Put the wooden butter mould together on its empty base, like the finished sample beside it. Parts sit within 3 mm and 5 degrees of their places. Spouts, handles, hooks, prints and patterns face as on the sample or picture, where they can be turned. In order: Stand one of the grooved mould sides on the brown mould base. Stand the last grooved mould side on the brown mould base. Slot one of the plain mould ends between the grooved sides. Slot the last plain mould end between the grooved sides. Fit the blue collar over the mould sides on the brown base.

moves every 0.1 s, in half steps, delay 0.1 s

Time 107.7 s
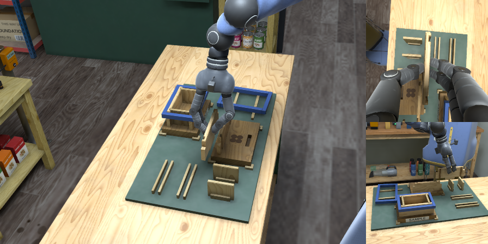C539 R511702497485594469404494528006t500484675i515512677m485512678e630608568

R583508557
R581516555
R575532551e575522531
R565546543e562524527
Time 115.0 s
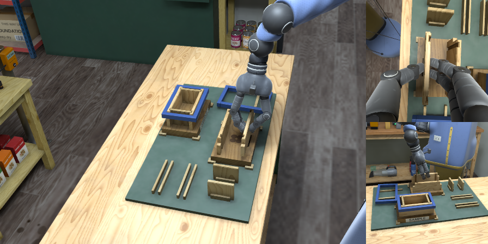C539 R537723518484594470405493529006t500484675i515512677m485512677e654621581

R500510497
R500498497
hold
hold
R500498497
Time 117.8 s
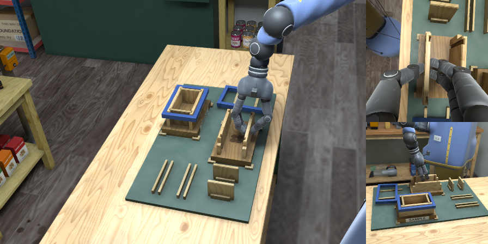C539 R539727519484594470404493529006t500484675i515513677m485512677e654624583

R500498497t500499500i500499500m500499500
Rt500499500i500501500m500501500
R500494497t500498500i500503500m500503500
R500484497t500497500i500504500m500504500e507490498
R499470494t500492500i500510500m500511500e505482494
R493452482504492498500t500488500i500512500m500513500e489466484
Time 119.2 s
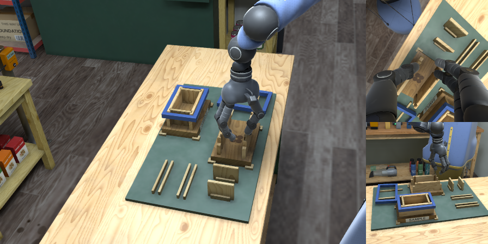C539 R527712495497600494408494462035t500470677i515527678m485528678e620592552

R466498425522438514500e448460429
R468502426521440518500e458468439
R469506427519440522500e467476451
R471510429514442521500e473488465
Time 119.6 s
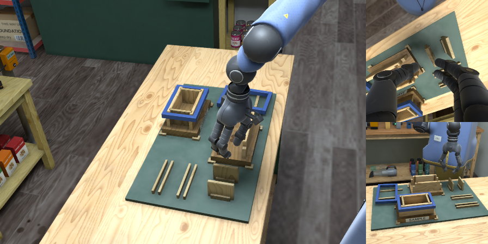C539 R520713481488599506431496427035t500470677i515528678m485528678e611586540

R472516434512446521500e476500479
R476524445507458518500e474510491
R481530456503472512500
R489528474500486507500
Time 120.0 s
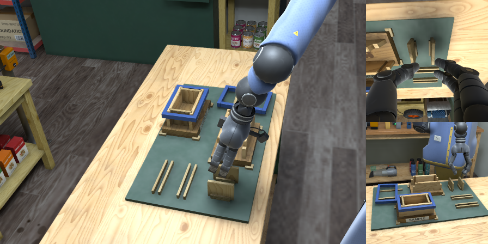C539 R513716468471595507466497406035t500470677i515528678m485528678e605584532

R495522486
R498510496
hold
hold
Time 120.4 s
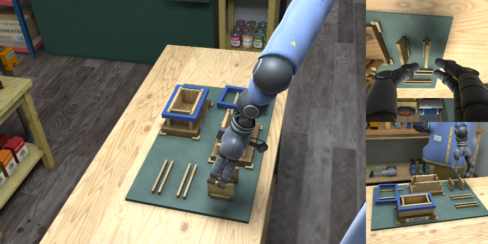C539 R512721464468595505472496404035t500470677i515528678m485528678e601587533

hold
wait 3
R501500498
hold
hold
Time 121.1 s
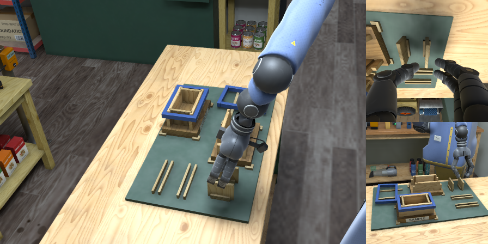C539 R512721464468594505472496404035t500470677i515528678m485528678e601587533

hold
R500514497502500501500t500505500i500496501m500496501
R500532497
R500542497t500505500i500496500m500495500e476522502
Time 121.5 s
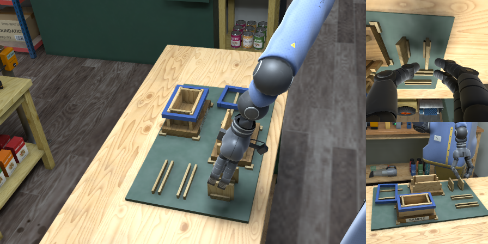C539 R512725464467594506472496404030t500474677i515525678m485526679e599589533

R500542497t500505500i500494500m500494500
R501536496t500505500i500494500m500494500
R501524496t500505500i500495500m500494500
R501510496t500505500i500494500m500494500
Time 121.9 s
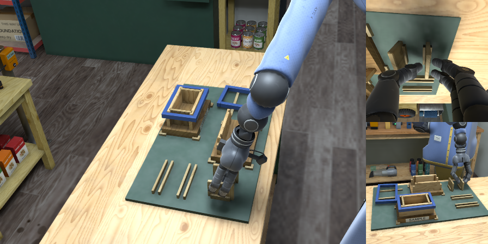C539 R512732464467594506472496404019t500479677i515520678m485520679e595593533

Rt500505500i500494500m500494500
Rt500505500i500494500m500494500
Rt500505500i500494500m500494500
Rt500501499i500499499m500498499
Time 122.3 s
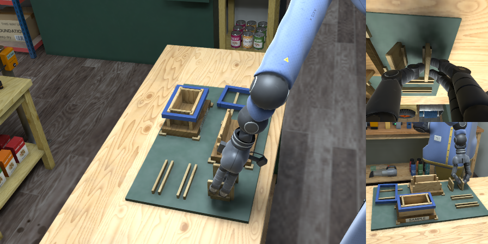C539 R512733464467594506472496404008t500484677i515514679m485514679e594594533

Rt500510495i500492496m500492496
Rt500520490i500485493m500484493
Rt500527486i500479490m500479490
hold
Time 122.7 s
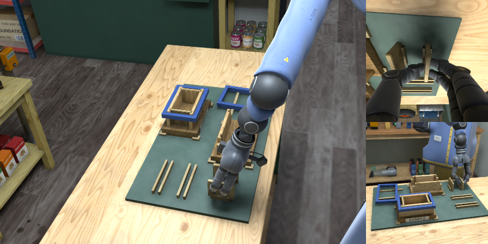C539 R512733464467594506472496404004t500486676i515512678m485512678e594594533

hold
R501488498
R501472498
R500450500e530474500
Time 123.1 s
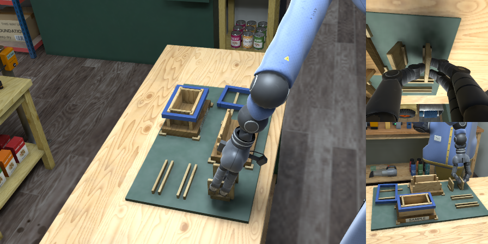C539 R512731464467594506472496404004t500486676i515512678m485512678e596592534

R502432504e543464499
R506418515e557460507
R509412532e570462517
R515424554e578472533
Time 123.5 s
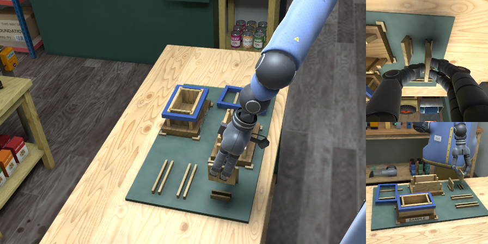C539 R513716467467594506472496404004t500486676i515512678m485512678e604586534

R521442573e581486545
R524464585e578500553
R526482589e574510555
R525494591e569516554
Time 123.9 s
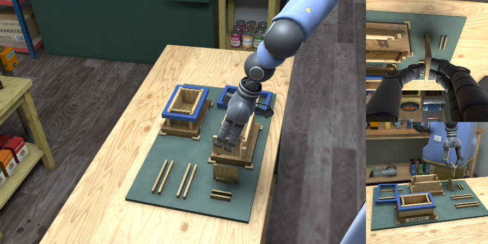C539 R518706484467594505472496404004t500486676i515512678m485512678e622582542

R524500588e565518551
R522502574e553516539
R518502556e540512530
R511502533
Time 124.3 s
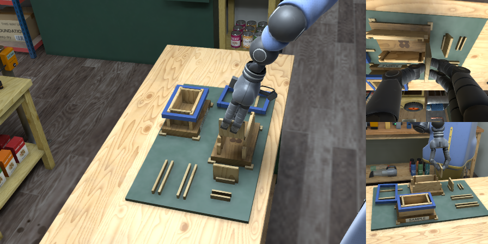C539 R523706502467594505472495404004t500486676i515512678m485512678e636585552

R504502518
R502500507
hold
R500498497
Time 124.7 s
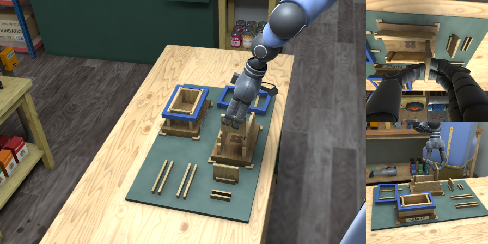C539 R524706506467594506472496404004t500486676i515512678m485512678e639586555

hold
hold
R496506495500496500500
R495514494
R496516495500498500500
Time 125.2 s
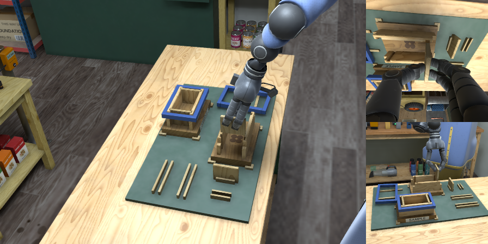C539 R524708506467594505473496404004t500486676i515512678m485512678e639587555

R498514496
R500512497
R501512498
R500518497
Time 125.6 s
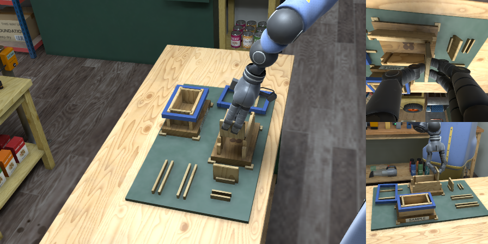C539 R523711506467594505474496404004t500486676i515512678m485512678e637589556

R500524497e489512504
R500530497
R501534496
R500538497
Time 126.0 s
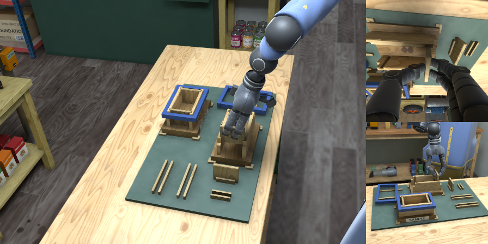C539 R524717506467594505474496404004t500486676i515512678m485512678e635591557

R500536497
R500528497
R500520497e489510504
R500514497e493506502
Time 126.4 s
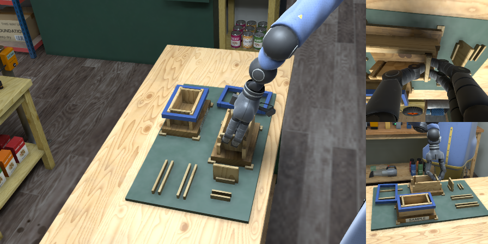C539 R523725506467594505474496404004t500486676i515512678m485512678e631596560

R500508497e496508505
R501504498
hold
hold
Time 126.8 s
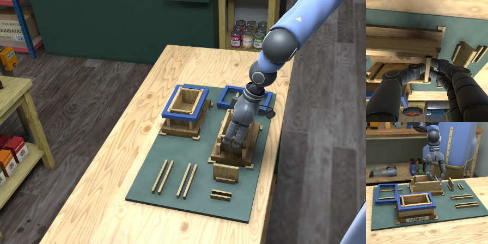C539 R523727506467594505474496404004t500486676i515512678m485512678e630596560

R500500497t500519491i500484494m500484493
R500498497t500507497i500495498m500494498
Rt500499500i500501500m500501500
R500494497t500498500i500502500m500502500
R500484497t500497500i500503500m500503500
R501472496t500496500i500504500m500504500
R497452490t500487500i500512500m500513500
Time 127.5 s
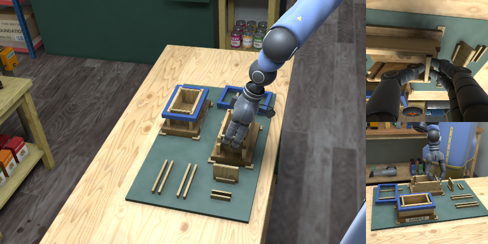C539 R523724506467594505474496404010t500483676i515515678m485515678e631595559

R494438478t500489500i500512500e514468478
R487444448e487464463
R478464419m500504500e457470453
R472490407501502498500
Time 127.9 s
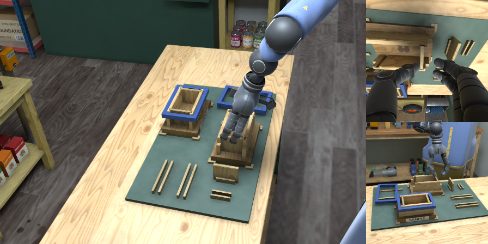C539 R522713498467594505474496404033t500471676i515527678m485527678e628587551

R474512411
R483528435
R491536461
R496530482e474518501
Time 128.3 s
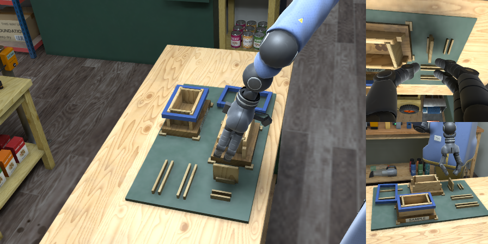C539 R517716483468595506472497404034t500471676i515528678m485528678e616587544

R499520492e488512503
R501508496e496508505
Re499506504
hold
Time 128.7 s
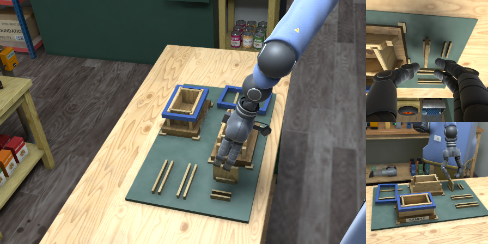C539 R517721480468594506473496404034t500471676i515528678m485528678e612589544

hold
R500514500499502502500t500504501i500495500m500494500
R503530500
R503540500t500504500i500495500
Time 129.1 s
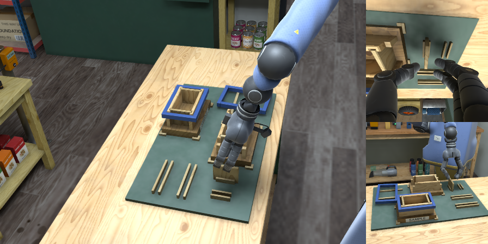C539 R517725481467594505472496404028t500474677i515525678m485524678e611591545

R500542497t500506500i500495500m500494500e479526512
R501534496t500506500i500495500m500494500e484520508
R501524496500500500500t500505500i500495500m500494500e490516507
Rt500505500i500495500m500494500e497510508
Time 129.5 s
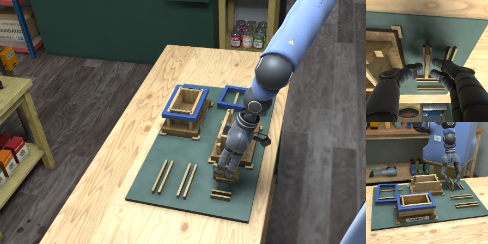C539 R517732481467594505472495404016t500480677i515519678m485518678e607596547

Rt500505500i500495500m500494500
R501498498500500500500t500505500i500495500m500494500
Rt500505500i500495500m500494500
Rt500500499i500495500m500499499
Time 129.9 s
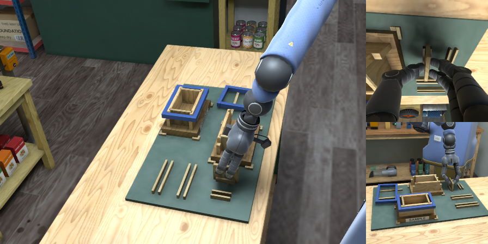C539 R517733481467594505472495404007t500484677i515514678m485513679e607596547

Rt500506497i500497498m500494497
Rt500517492i500489495m500486494
Rt500526487i500483492m500480491
Rt500528486i500481491m500478490
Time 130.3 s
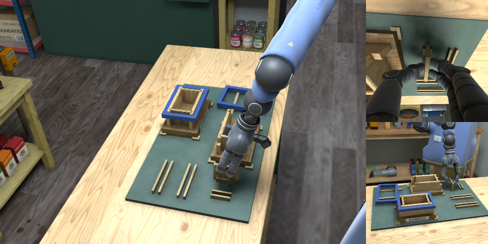C539 R517733481467594505472495404005t500485676i515513678m485512678e607596547

hold
Rt500526486
Ri500480491m500477489
R500496497
R500486497
R498470499
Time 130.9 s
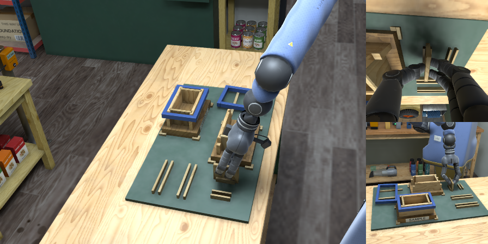C539 R517733481467594505472495404004t500486676i515512677m485512678e608596547

R500448500e530472497
R504428505e544462498
R507416520e562462507
R510416540e575470516
